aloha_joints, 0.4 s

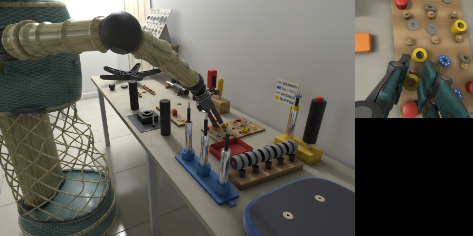R joints 99 25 55 94 63 45 74, 879 -40 49, 49 9 -87, 19 -98 0, 23. Torso joints 600. Base. Camera 755 -1142 561, -6 91 -42, 100 6 0
[1.733, 0.441, 0.961, 1.635, 1.106, 0.787, 1.300, 0.20, 0.600, 0.000, 0.000, 0.000]

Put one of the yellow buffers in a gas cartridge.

[1.852, 0.551, 0.956, 1.765, 1.176, 0.818, 1.235, 0.16, 0.600, 0.000, 0.000, 0.000]
